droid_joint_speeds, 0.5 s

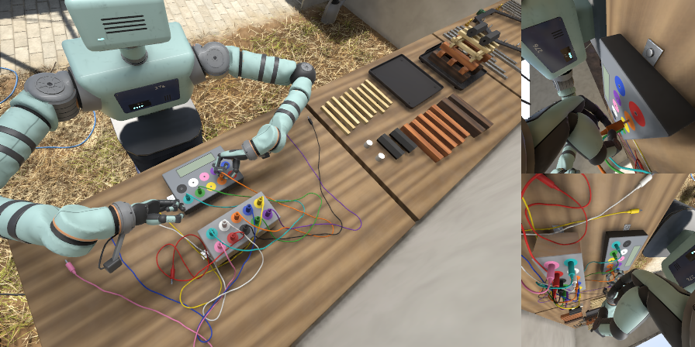R joints 98 64 -58 92 -61 71 -15, 582 -38 1032, 42 90 -10, -68 24 -69, 11, tips 14 23 90, 14 56 92, 5 36 62. L joints 71 80 -55 121 -50 47 34, 472 95 891, 52 -67 -53, 79 61 0, 2, tips 16 -28 90, 15 -47 92, 5 -38 53. Torso joints 119. Base. Camera 786 -38 1584, -35 33 -88, 47 87 14

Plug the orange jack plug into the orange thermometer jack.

[0.00, 0.00, 0.00, 0.00, 0.00, 0.00, 0.00, 0.87, 0.000, 0.000, 0.000, 0.000, 0.000, 0.000, 0.000, 0.000, 0.000, -0.01, 0.00, 0.00, 0.00, 0.00, -0.01, -0.01, 1.00, 0.002, -0.009, -0.004, 0.002, 0.008, -0.006, 0.000, 0.000, 0.000, 0.000, 0.000, 0.000, 0.000]
